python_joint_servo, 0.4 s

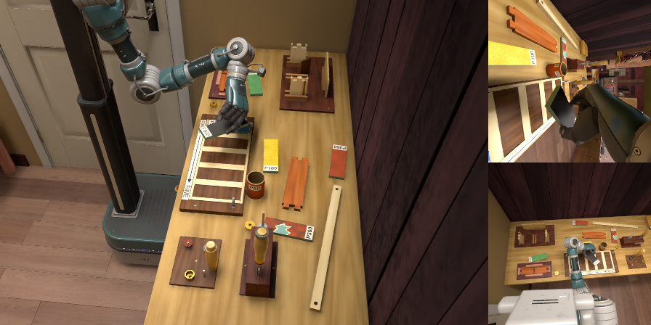R joints 12 -4 -6 104 -59 -115 25, 409 -256 144, -52 -31 -79, 53 -85 -1, 27, tips 13 18 124, 15 75 125, 6 45 63, -10 43 56, -22 42 51. Torso joints 898. Base. Camera 549 -1275 1094, -5 67 -74, 100 8 0
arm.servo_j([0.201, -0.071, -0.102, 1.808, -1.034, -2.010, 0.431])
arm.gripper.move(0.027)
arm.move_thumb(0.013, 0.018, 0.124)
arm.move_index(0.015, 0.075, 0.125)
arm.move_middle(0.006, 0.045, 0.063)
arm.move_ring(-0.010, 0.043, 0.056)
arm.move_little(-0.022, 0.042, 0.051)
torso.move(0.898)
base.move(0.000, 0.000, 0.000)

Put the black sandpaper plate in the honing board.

arm.servo_j([0.311, -0.102, 0.154, 1.658, -1.117, -2.013, 0.521])
arm.gripper.move(0.012)
arm.move_thumb(0.014, 0.038, 0.120)
arm.move_index(0.017, 0.055, 0.121)
arm.move_ring(-0.010, 0.044, 0.055)
